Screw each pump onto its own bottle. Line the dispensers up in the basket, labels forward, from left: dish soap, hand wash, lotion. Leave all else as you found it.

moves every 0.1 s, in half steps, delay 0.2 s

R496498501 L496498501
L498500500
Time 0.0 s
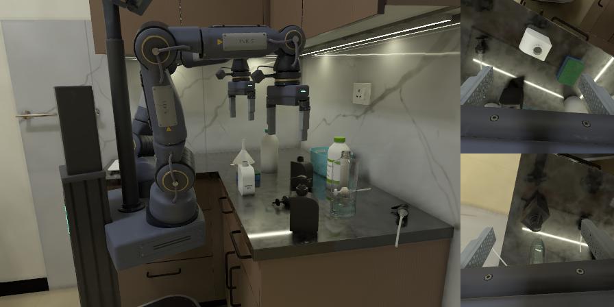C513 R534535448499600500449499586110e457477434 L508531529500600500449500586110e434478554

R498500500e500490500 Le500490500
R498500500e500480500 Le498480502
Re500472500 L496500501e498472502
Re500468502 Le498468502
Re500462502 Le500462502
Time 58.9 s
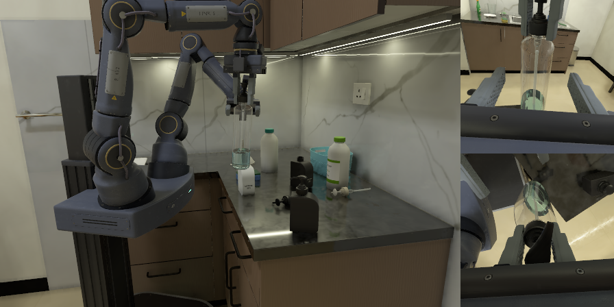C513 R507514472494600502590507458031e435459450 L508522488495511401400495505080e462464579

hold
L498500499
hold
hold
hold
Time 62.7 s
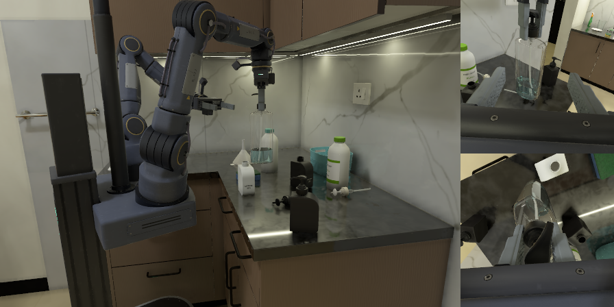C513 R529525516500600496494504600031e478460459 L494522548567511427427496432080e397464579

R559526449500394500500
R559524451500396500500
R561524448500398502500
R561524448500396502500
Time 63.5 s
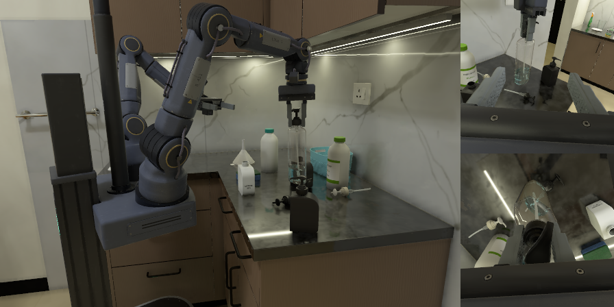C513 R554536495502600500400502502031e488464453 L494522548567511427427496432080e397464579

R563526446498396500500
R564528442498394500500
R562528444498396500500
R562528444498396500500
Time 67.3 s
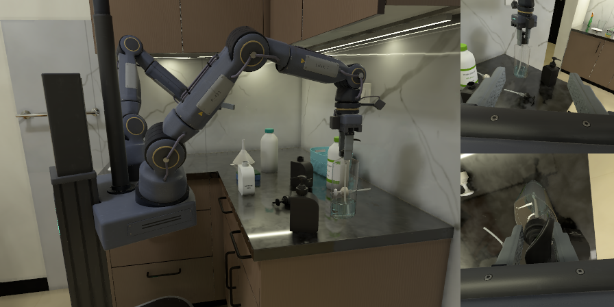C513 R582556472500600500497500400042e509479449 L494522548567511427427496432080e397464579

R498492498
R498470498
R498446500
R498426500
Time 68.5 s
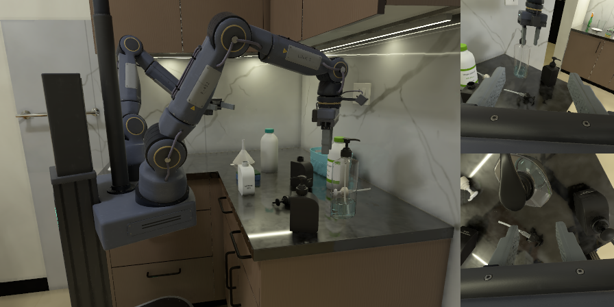C513 R565556476499600506444505417047e497470446 L494522548567511427427496432080e397464579

R473512575510602513500
R500464593508592513500
R517434601508584515500
R524422606508580515500
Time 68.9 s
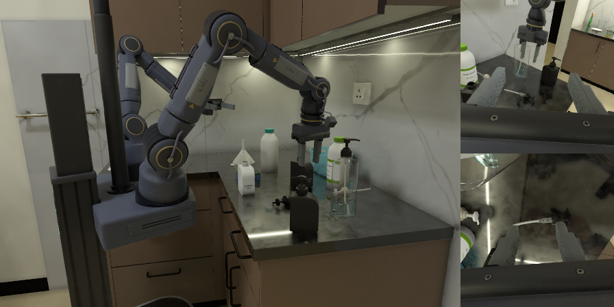C513 R559561490498599514404502472047e496469451 L494522548567511427427496432080e397464579

R530428603509582517500
R542450591509590519500
R557486566508594523500
R574534531508594525500
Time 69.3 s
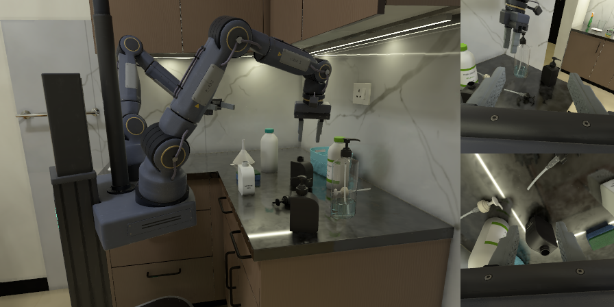C513 R566547511497598521405490530047e501471462 L493522548567511427427496432080e397464579

R583572500508588523500
R588590479507580521500
R589592472507572521500
R588592468505566521500
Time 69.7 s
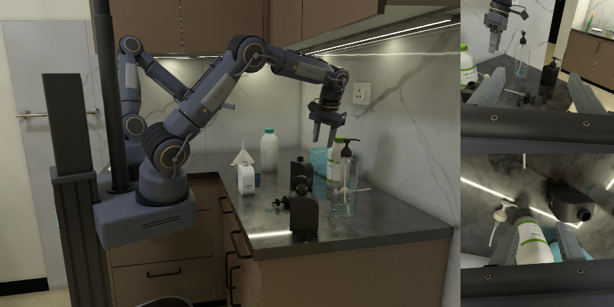C513 R580556514495596527438476575047e510480469 L494522548567511427427496432080e397464579

R578584470505558517500
R555574477504540512500
R530556485501522506500
R513530494500510502500
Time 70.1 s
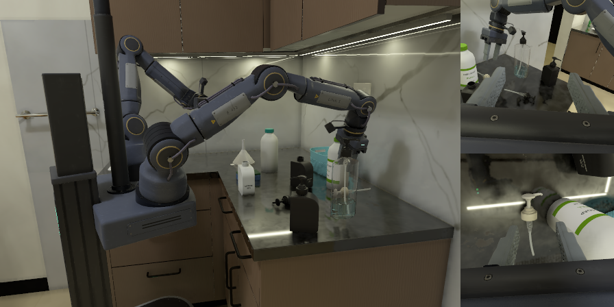C513 R598576508494594533483466593047e527503471 L494522548567511427427496432080e396464579

R504508497
hold
hold
hold
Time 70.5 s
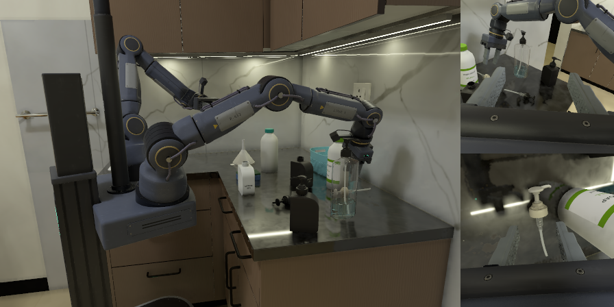C513 R600580507495594534488466593047e529507471 L494522548567511427427496432080e396464579

hold
hold
R498498498
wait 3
R497516507500498500500
R494534515502496500500
R493550521502496500500
R495552523500496498500
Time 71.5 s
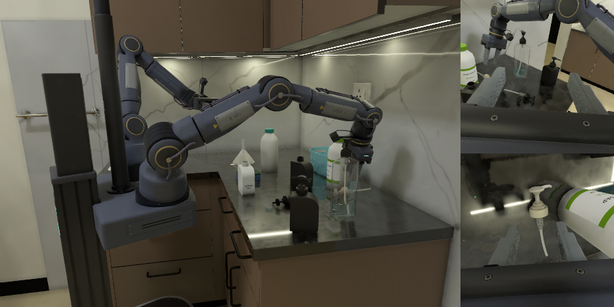C513 R600581508495594533487466593047e529507472 L494522548567511427427496432080e396464579

R495552521
R495546519
R496534513
R497522507
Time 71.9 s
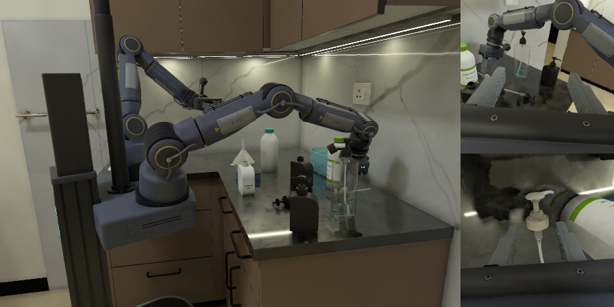C513 R600594513494594533484466593047e531514475 L494522548567511427427496432080e396464579

R496510503
hold
hold
hold
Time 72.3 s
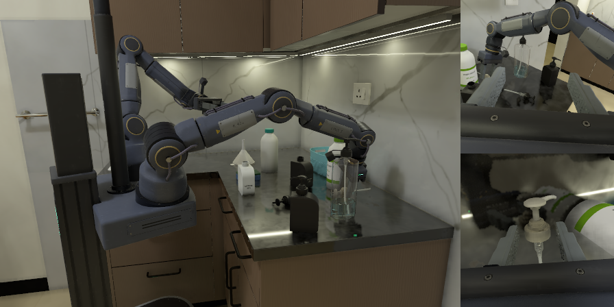C513 R599598514494594533485466593047e531515475 L494522548567511427427496432080e396464579

R498498500500500500460
R498498500500500500460
R498498498500500500460
hold
R498498498500500500460
hold
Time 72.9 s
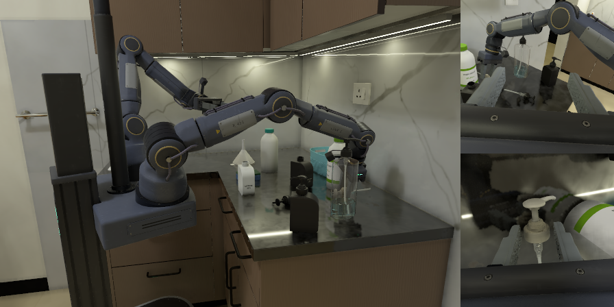C513 R599598514494594533485466593032e531515475 L494522548567511427427496432080e396464579

R498494500
R498476500
R500452498
R496424488
R492406477
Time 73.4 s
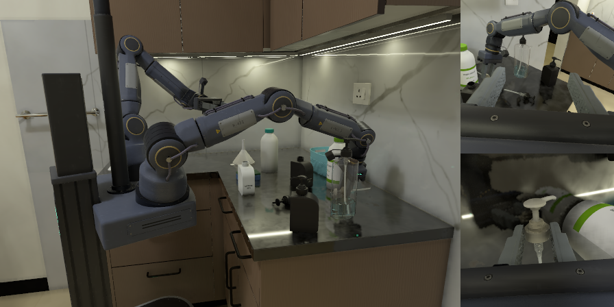C513 R599595514494594533485466593032e531513475 L494522548567511427427496432080e396464579

R489390469e478442485
R487386468e476444486
R478386465e471440480
R468390462e464436475
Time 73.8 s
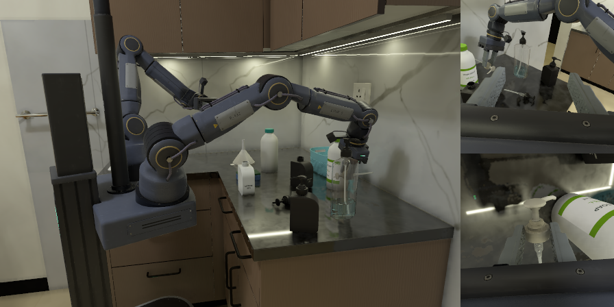C513 R598579510495594533485466593032e527504473 L494522548567511427427496432080e396464579

R454400463
R440402465
R424414465
R414424469
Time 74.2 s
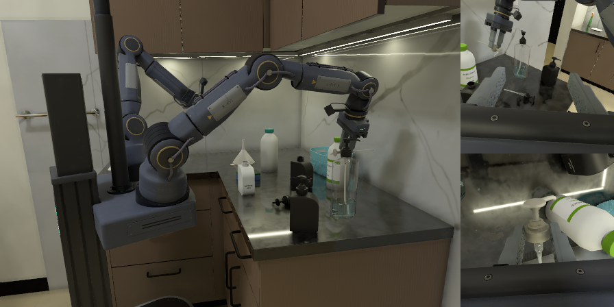C513 R591554502495594533485466593032e516485466 L494522548567511427427496432080e396464579

R402434468
R399450475
R404488492
R414528509
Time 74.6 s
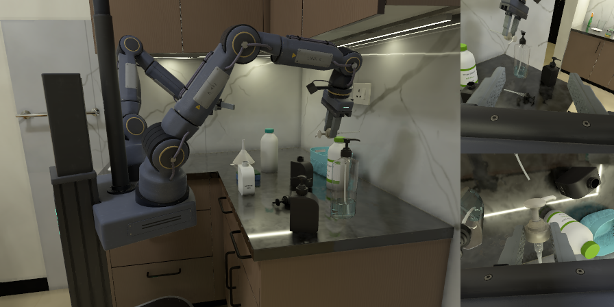C513 R573539495495594534485466593032e498470456 L494522548567511427427496432080e397464579

R441554521
R465556524
R484536517
R495512505
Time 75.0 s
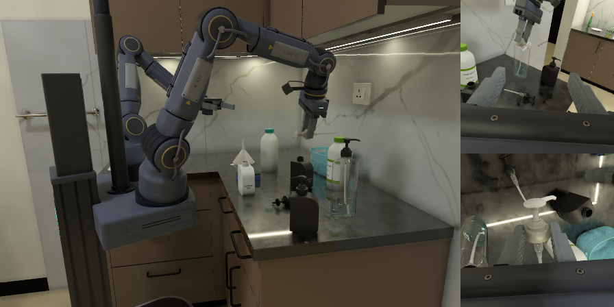C513 R558545498494594533485466593032e491466453 L494522548567511427427496432080e397464579

hold
hold
hold
hold
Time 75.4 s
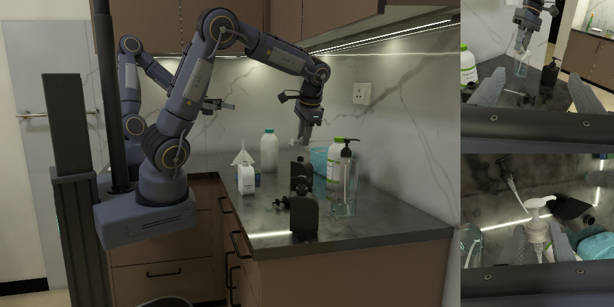C513 R557548499494594533485466593032e491466453 L494522548567511427427496432080e397464579

B496502496
B486507483
B473515465
B461523449
B454528440
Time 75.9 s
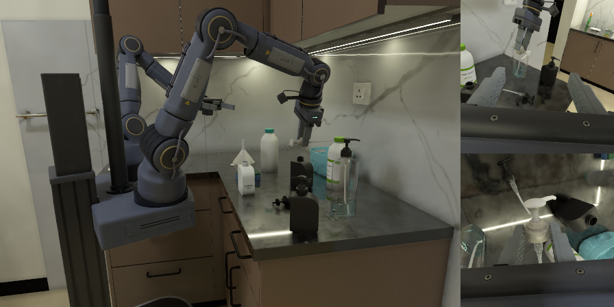C513 R554548494495594533488466593032e483466449 L492522545565511425425495435080e394464579

B452529438
B457525445
R505502502500500500500 B466520455
B480512473
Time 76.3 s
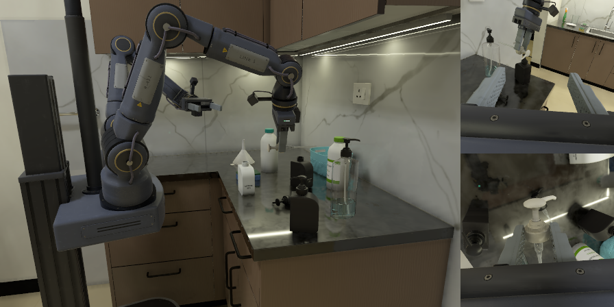C513 R529548471501594534503466594032e453466439 L477522532551511415415496448080e387464582

hold
R504504500
hold
hold
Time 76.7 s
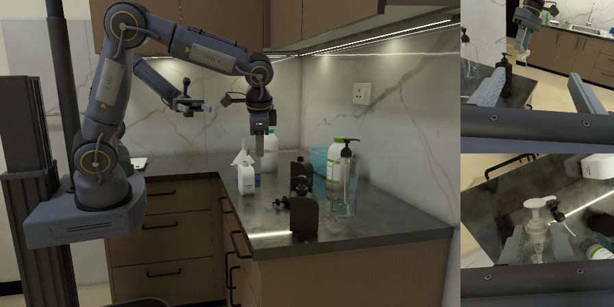C513 R519548464504594534509466594032e444466437 L471522527546511412411496454080e386464583

hold
hold
hold
hold
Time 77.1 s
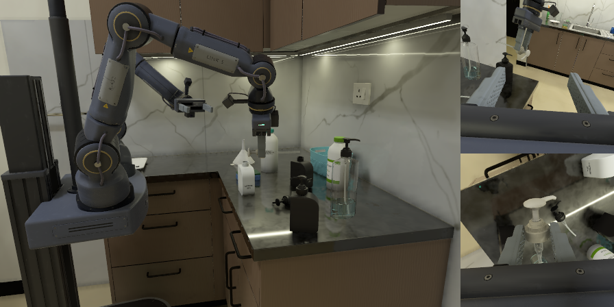C513 R520548464503594534509466594032e444466437 L471522527546511412411496454080e386464583

R494496531517518508500 L505514502524502485485
R488492567535538515500 L512530503550504469500
R485490596548550525500 L518542505570510456500
R483488610556554532500 L521548508581516451500
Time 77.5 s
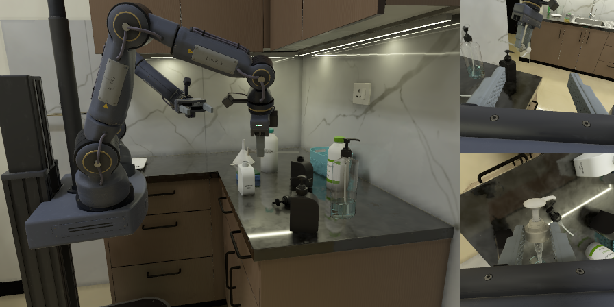C513 R519548468503591541518460590032e444466436 L472524528546517413411507454080e386464583

R483486615560556541500 L523552512587524451500
R483484610562554547500 L523552512587530455500
R484482608562546551500 L521550513587538459500
R483482606562540556500 L519548513584544463500
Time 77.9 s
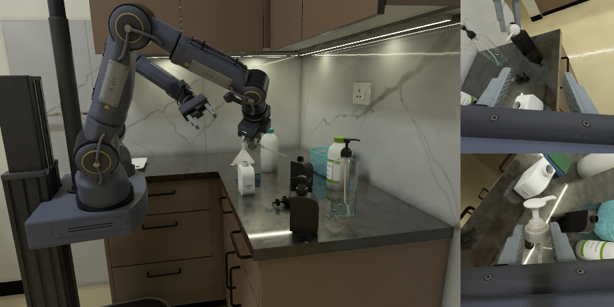C513 R516545493505566575565441548032e446467436 L477536530546553428420559492065e385463581

R483482606562534560500 L519546513581550471500
R481482607561528563500 L518546516581554475500
R482480608561520565500 L518548516581560482500
R484482597559514564500 L518548516578564488500
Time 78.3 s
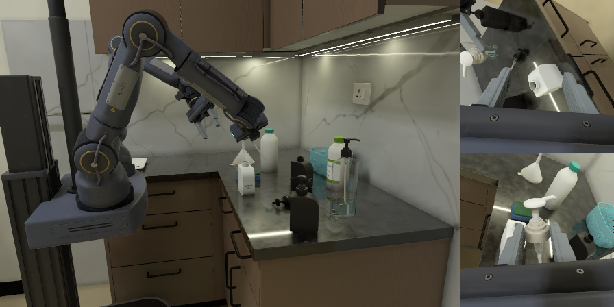C513 R513541515506531595593464506032e455472437 L482545532540579453443562555065e392462579

R488496571545508548500 L519546518575568496500
R491508543527502527500 L517544519572570501500
R495506519512500512500 L514536516562560506500
R496500506 L509526511545548508500
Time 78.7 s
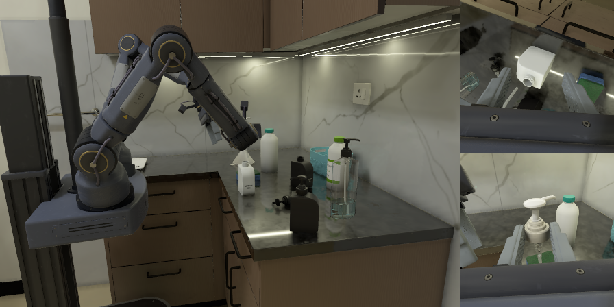C513 R511541530506502600600498494032e466480441 L486555536528595483484522596065e405463572

L503512507524528505500
hold
L496500502502500499500
L498500501
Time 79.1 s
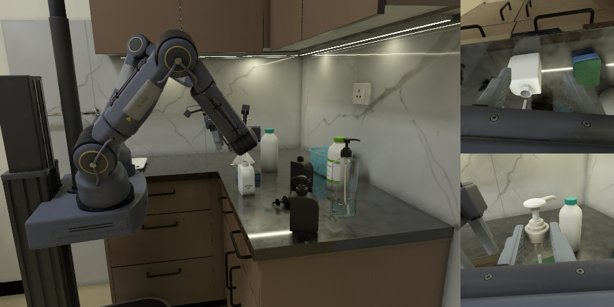C513 R511541531506500600600501494032e467481441 L488559537522597498507500600065e412465568

hold
R498500501 L498498501500500500483
R494506501501500497500
R490514498
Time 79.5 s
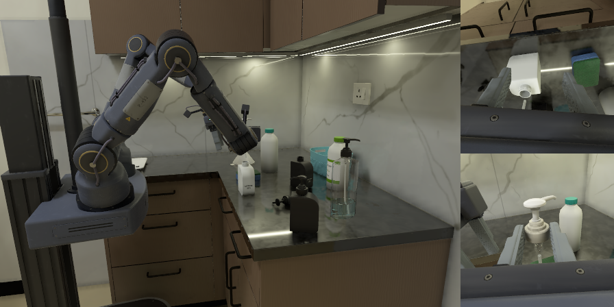C513 R511541531506500600600501494032e467481441 L488559537522597499507500600065e412465568

R492524497
R497530499
R500540500e524524516
R501546502
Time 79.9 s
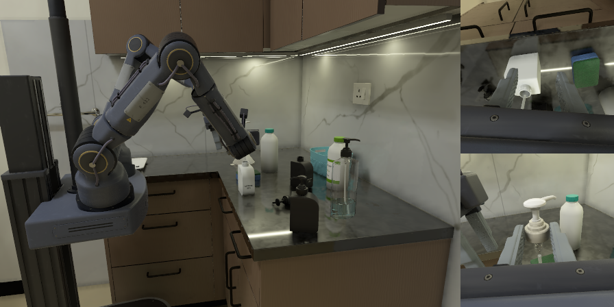C513 R510546531506500600600499494032e470484441 L488559537522597499507500600048e412465568

R502558504
R503566503 L502504499
R501566502 L522524490499500507500
R498562501 L547542482500500515500
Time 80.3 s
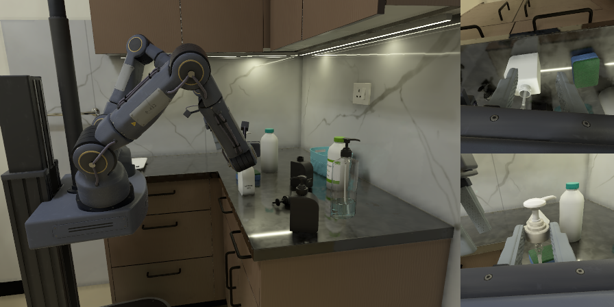C513 R511557531506500600600499494032e476491444 L488559537523597499507500600048e412465568

R500544500 L575526471502500525500
R499528498 L588494466501500528500
R497512499 L581480475502500523500
R496504502 L565488493500500515500
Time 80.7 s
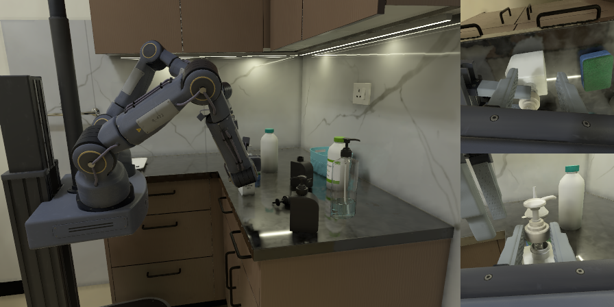C513 R511567531507500600600500493032e481499445 L502564532507600499506500600048e431475562

L536512502501500506500
R496498502 L512536503
L501540502
L499534503
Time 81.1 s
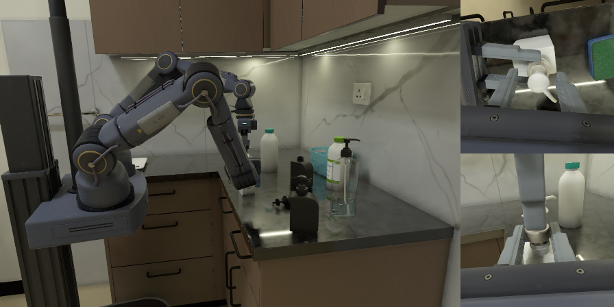C513 R511568532507500600600500493032e482499445 L511565531499600500507500600048e440482558

L498518501
hold
hold
hold
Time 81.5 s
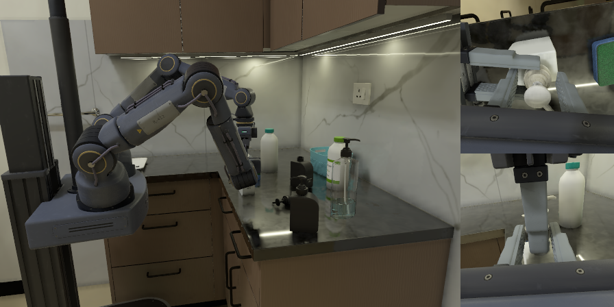C513 R511568531506500600600499494032e482499445 L511571531500600500507500600048e442484558

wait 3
L496498502
hold
hold
L498498501
L498498501500500500460
L498498501500500500460
L498498501500500500460
hold
L497500499500500500462
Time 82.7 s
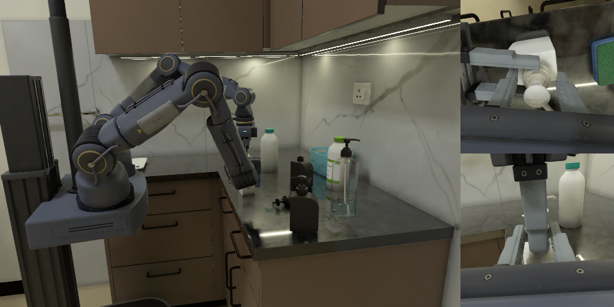C513 R511568531506500600600499494032e482499445 L511570531500600500507500600045e442484558

L498500501
hold
hold
hold
hold
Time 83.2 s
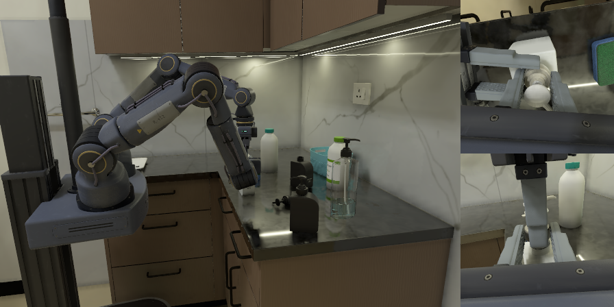C513 R511568531507500600600500493032e482499445 L511570531500600500507500600031e442484558

hold
R498498501500498500538
hold
hold
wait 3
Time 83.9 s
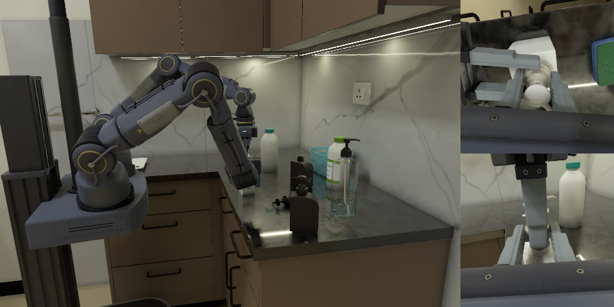C513 R511568531506500600600500494037e482499446 L511570531500600500506500600031e442484558

hold
hold
R496506502497498499500 L498498501500476500500
R497520503493492499500 L498498501500436500500
